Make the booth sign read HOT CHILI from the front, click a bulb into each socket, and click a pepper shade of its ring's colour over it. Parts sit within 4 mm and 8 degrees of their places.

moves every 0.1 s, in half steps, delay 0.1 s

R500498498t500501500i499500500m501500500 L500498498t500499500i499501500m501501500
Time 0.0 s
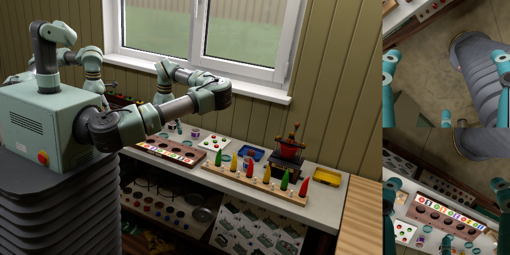C524 R478631549500600500413500549142t500418647i571541647m429541647e523574496 L401630572500600500587500451142t500582647i571459647m429459647e340584602

R509496502500486500500t500509500i492496500m508496500 L496504516500488500500t500491500i492505500m508505500
R527492508500464500500t500512500i490494500m510494500 L492512543500470500500t500488500i490506500m510506500
R543490516500442500500t500511500i491494500m509494500 L488524575500446500500t500489500i490505500m510505500
R552488520500428500500t500508499i491495499m509495499 L484534601500428500500t500492500i491505500m510505500
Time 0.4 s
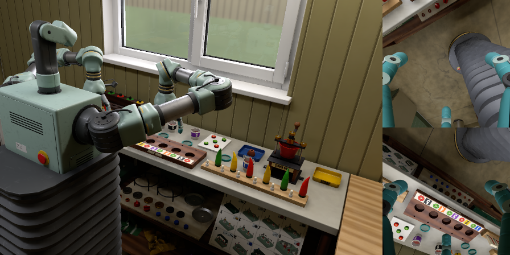C524 R481631550500600500407500537125t500430647i561535647m439535647e524573495 L401631577500600500592500462125t500570647i561465647m439465647e337585602

R557486523500422500500t500506500i491495500m509495500 L482540618500416500500t500494500i490505500m510505500
R559486522502420500500t500505500i491495500m509495500 L481544627502410500500t500495500i490506500m509506500
R561486522502420500500t500506500i490494500m510494500 L479544629502410500500t500495500i491506500m509506500
R561486522502418500500t500507500i490494500m510494500 L479544629502410500500t500493500i490506500m510506500
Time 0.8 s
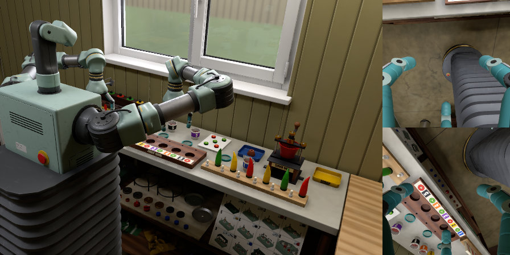C524 R489629554500600500400500501106t500436647i552530647m448530647e524571493 L399637593500600499600500501105t500564647i551470647m449470647e330589601

R559486520502420500500t500508500i490494500m510494500 L479542629502410500500t500492500i490506500m510506500
R556486519500424498500t500508500i490494500m510494500 L479542629502408501500t500491500i490506500m510506500
R545488513500442498500t500508500i490494500m510494500 L479542629502408501500t500492500i490506500m510506500
R527492508500464498500t500508500i490494500m510494500 L481544627502408500500t500492500i489506500m511506500
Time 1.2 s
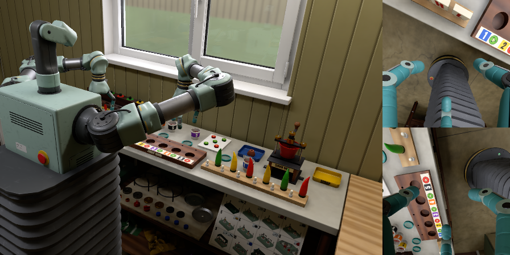C524 R499627558500600500410500456078t500447647i538522647m462522647e524569492 L395645617500600499584500554078t500553647i538478647m462478647e327595601

Rt500508500i489494500m511494500 L482540618502416500500t500492500i489506500m511506500
Rt500511500i490494500m510494500 L483534603502426500500t500489500i491505500m509505500
R500498498502498500500t500512500i495497500m505497500 L488524575502446500500t500488500
Rt500512500i497498500m503498500 L492514543502468500500t500488500
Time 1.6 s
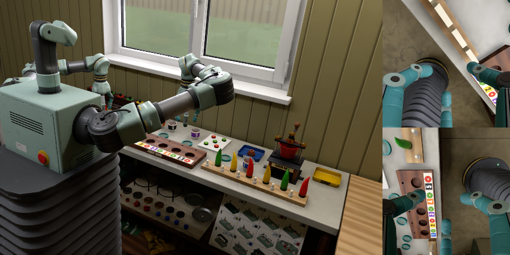C524 R500627559500600500414500450053t500460647i527516647m473516647e524568492 L392651634500600499555500584053t500541647i527484647m473484647e330599601

Rt500505500i498499500m502499500 Lt500497499i497501499m503501499
Rt500512496i482490493m518490493 Lt500487496i482510493m518510493
Rt500504500i499500500m501500500 Lt500495500i499500500m501500500
Rt500512496i487493494m513493494 Lt500488497i488507495m512507495
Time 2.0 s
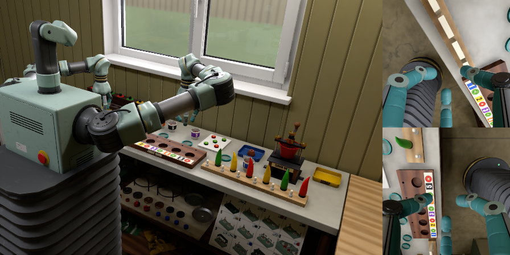C524 R500627559500600500414500449030t500471645i517510644m483510644e524568491 L392652636500600500549500587029t500529645i517490644m483490644e330600602

Rt500499502i508505503m492505503 Lt500501502i509495503m491495503
Li507496502m493496502
R499496496 L499496496t500504502
L499494496
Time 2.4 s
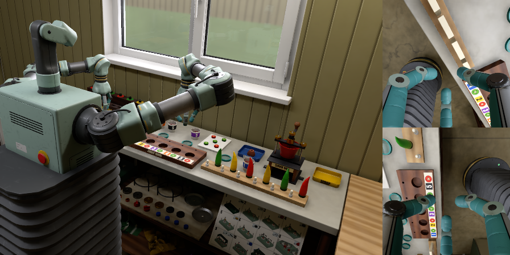C524 R500627559500600500414500449040t500471647i524514647m476514647e524568491 L392652636500600500549500587040t500529647i524486646m476486646e330600602

R499494494
Ri501500500m499500500 L499494496
hold
hold
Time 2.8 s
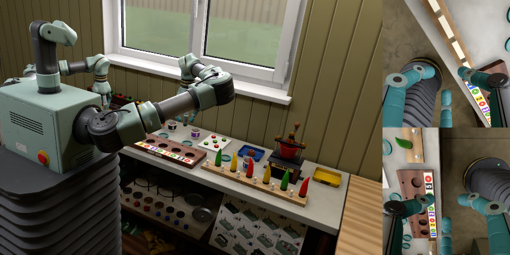C524 R500627558500600500414500449043t500470647i525515647m475515647e524568491 L392652636500600500550500587042t500529647i525485646m475485646e330600602

L498500500
L486514518
L473534540
L457556565
L445572578
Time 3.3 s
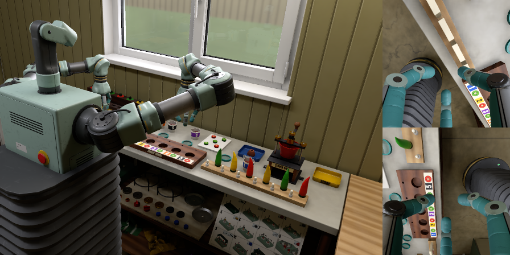C524 R500627558500600500414500449043t500470647i525515647m475515647e524568491 L390655640500600500549500587043t500529647i525485646m475485646e330601601

L450578572500500502500
L460572555
L477550531
L489526513
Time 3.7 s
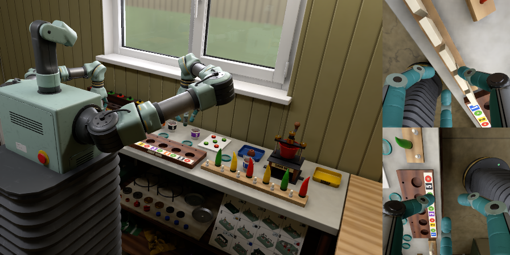C524 R500627558500600500414500449043t500470647i525515647m475515647e524568491 L382667651500600499549501587043t500529647i525485646m475485646e332606601

hold
hold
hold
hold
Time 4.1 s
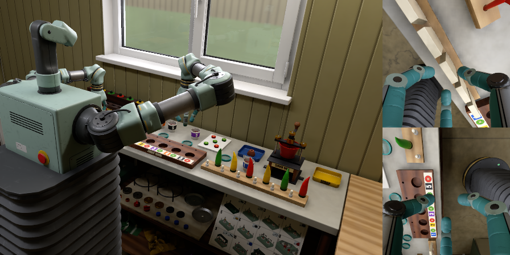C524 R500627558500600500414500449043t500470647i525515647m475515647e524568491 L381669652500600500549500587043t500529647i525485646m475485646e332607601

L498504499t500495500i497502500m503502500
L498512499500498498500i496503500m504503500
L498524499t500495500
L500530498t500495500i496502500m504502500
L499532496t500495500i496502500m504502500e514532498
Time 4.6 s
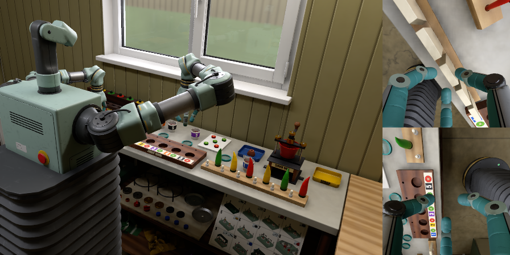C524 R500627558500600500414500449043t500470647i525515647m475515647e524568491 L381672652500600500549500587032t500523647i521488646m479488646e332609601

L499528496t500495500i496502500m504502500e515526500
L499520496t500495500i496502500m504502500
Lt500495500i496502500m504502500
Lt500499500i496503500m504503500
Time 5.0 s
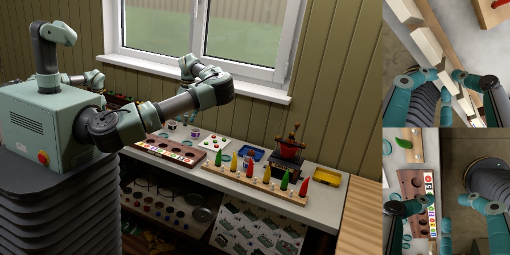C524 R500627558500600500414500449043t500470647i525515647m475515647e524568491 L381677652500600500549500587022t500518647i517490647m483490647e332612601

L499500496i500501500m504503500
Li501500500m505503500
L500500498m505504500
L500500498m505504499
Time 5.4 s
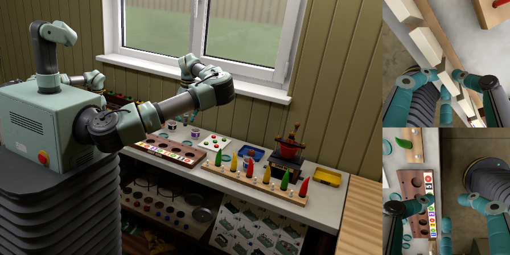C524 R500627558500600500414500449043t500470647i525515647m475515647e524568491 L381677652500600500549500587020t500519647i516490647m487491648e332612601

R498502500 L500494498t500491496i490506495m509506494
R489514513 L499472496t500477488i474515483m523515482
R479530532 L499442496t500466478i464521469m534522467
R466548554 L501406498t500464474i470521471m530523467
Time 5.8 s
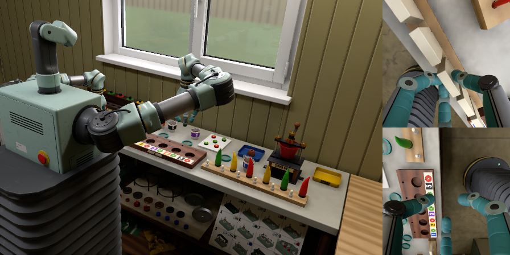C524 R500628559500600500414500449043t500470647i525515647m475515647e524568492 L381676652500600500549500587008t500517647i507493643m495493643e332612601

R456562571 L507382494t500464474i470521469m528523469
R448572579500500500500 L529382484500498500500t500466476i471521470m530523466
R447576584 L559394473500496500500
R447576584 L591420458500494502500
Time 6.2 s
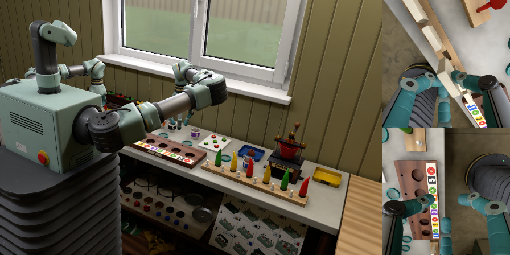C524 R493637570500600500414500449043t500470647i526515647m475515647e520573503 L383659651501600500548500588007t500516646i506493642m496493643e332604602

R449574583 L609442452500492502500
R454566571 L621456447500492500500
R463554557 L624462446500492500500
R476534535 L626464443500492500500
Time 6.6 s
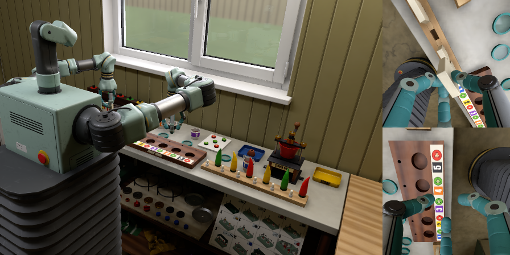C524 R485650584500600499414500449043t500470647i526515647m475515647e511582519 L402650644500600500544500590007t500516646i506493642m496493643e344597603

L624464444500492500500
Re492508510 L609468450500492500500e599492493
L591472458
L559482471500496500500
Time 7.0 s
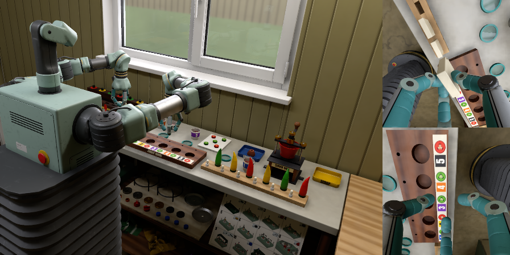C524 R483653587500600500414500449043t500470647i526515647m475515647e509584521 L419645637500600500541500591007t500516646i506493642m496493643e355595603

hold
hold
hold
hold
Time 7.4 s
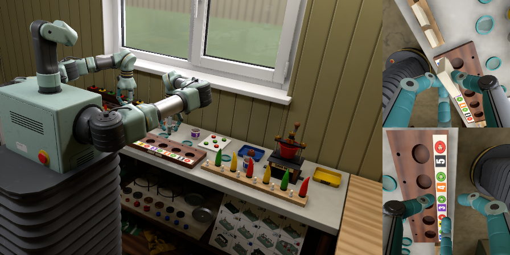C524 R483653587500600500414500449043t500470647i526515647m475515647e509584521 L424644635500600500540500592007t500516646i506493642m496493643e362595603

hold
hold
B502505504
B505513510
B509523518
